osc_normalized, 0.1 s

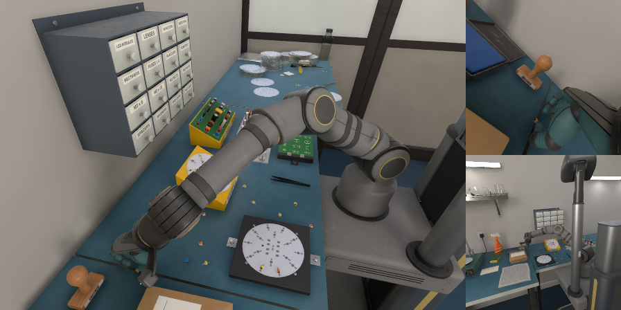R 546 348 9, 0 0 -100, 99 -10 0, 11, tips 14 23 91, 14 56 92, 5 36 62. Base. Camera 300 583 488, 18 -80 -58, -97 -22 1

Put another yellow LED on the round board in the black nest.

[0.000, 0.002, -0.015, 0.000, 0.000, 0.000, 0.87, 0.000, 0.000, 0.000, -0.002, -0.007, 0.000, 0.000, 0.000, 0.000, 0.000, 0.000, 0.000]
